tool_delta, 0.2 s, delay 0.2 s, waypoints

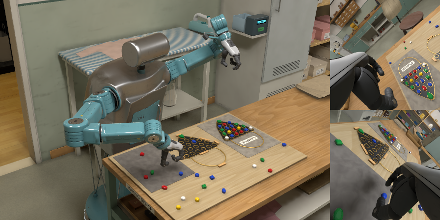R 40 962 1369, 0 100 0, 82 0 57, 20, tips 17 22 106, 17 70 108, 7 44 74. L 316 726 1816, 0 100 -1, -65 1 76, 21, tips 16 -22 107, 17 -72 108, 6 -44 74. Base. Camera 1842, 0 46 89, 100 -1 0

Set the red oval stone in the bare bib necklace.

R447440512500499446501t500500501i500500500m500500499 L500500500500500500501t500500500i500500500m500500499 B500500500
